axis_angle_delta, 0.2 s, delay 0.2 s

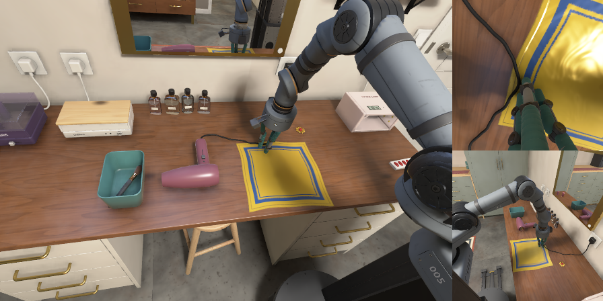R 234 -540 16, 0 -9 -100, -87 50 -4, 20. Base. Camera 552 8 645, -20 -64 -74, -98 18 11

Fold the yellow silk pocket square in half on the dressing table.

position: 0.0 -0.1 -0.3; rotation: -0.71 0.22 0.66 0.1; gripper: 2.0
base: 0.0 0.0 0.0
